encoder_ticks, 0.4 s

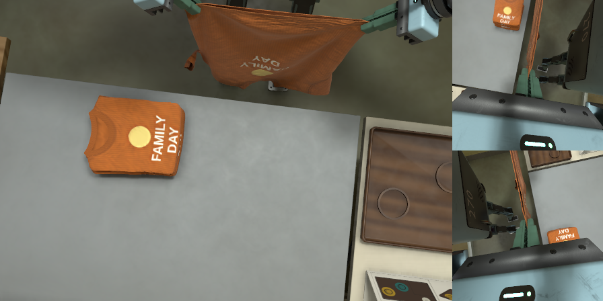R joints 114 69 -60 138 -54 77 -15, 277 -168 1217, 7 57 -82, 100 0 9, 3. L joints 115 67 -61 139 -54 76 -13, 274 158 1220, 7 -58 -81, -100 1 -9, 2. Torso joints 482. Base. Camera 627 -67 2002, -11 -1 -99, -12 99 0
3350,2833,1364,3623,1432,2919,1882,3,3362,2811,1359,3626,1429,2909,1900,2,482,0,0,2048

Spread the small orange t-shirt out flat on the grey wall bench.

3333,2843,1358,3634,1420,2907,1875,5,3345,2817,1353,3636,1418,2901,1897,0,482,0,0,2048
